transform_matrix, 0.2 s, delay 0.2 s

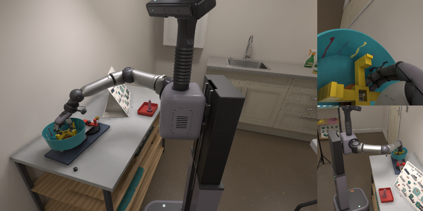R 614 -106 123, -2 -1 -100, 78 62 -2, 32, tips 13 16 104, 20 61 105, 5 61 105, -8 36 47. Base. Camera 136 623 688, 0 -88 -47, -100 -1 3
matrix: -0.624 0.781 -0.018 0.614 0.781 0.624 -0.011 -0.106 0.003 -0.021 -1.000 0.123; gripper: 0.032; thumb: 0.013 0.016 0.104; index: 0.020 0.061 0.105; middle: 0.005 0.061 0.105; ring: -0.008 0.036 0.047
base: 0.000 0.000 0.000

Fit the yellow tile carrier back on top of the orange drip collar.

matrix: -0.633 0.774 -0.010 0.615 0.774 0.633 -0.007 -0.106 0.001 -0.012 -1.000 0.119; gripper: 0.017; thumb: 0.013 0.025 0.103; index: 0.020 0.057 0.104; middle: 0.005 0.057 0.104; ring: -0.008 0.035 0.048
